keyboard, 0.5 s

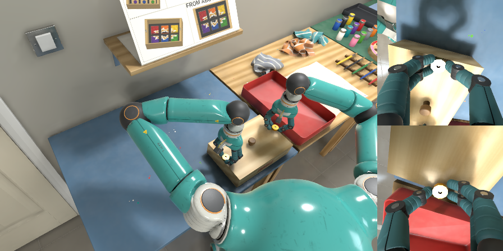R 376 780 629, 0 100 2, -87 -1 49, 24, tips 0 -21 146, 12 20 147, -12 20 147. L 160 777 486, 0 100 -1, -72 0 69, 17, tips 0 16 146, 12 -16 146, -12 -19 146. Base. Camera 862, 3 78 63, 100 -3 0

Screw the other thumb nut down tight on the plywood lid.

R> q29 x1 L> x15
